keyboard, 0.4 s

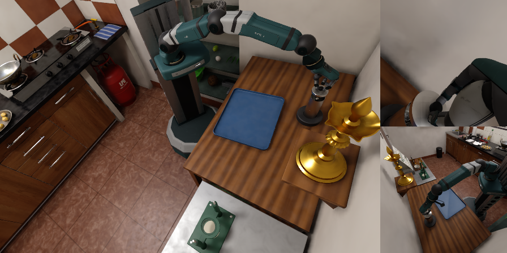R 436 742 638, 0 100 0, 87 0 -49, 5, tips 15 32 124, 16 59 126, 7 45 62. Base. Camera 963, -17 81 56, 98 20 0

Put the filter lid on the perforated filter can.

> d1 f3 x5
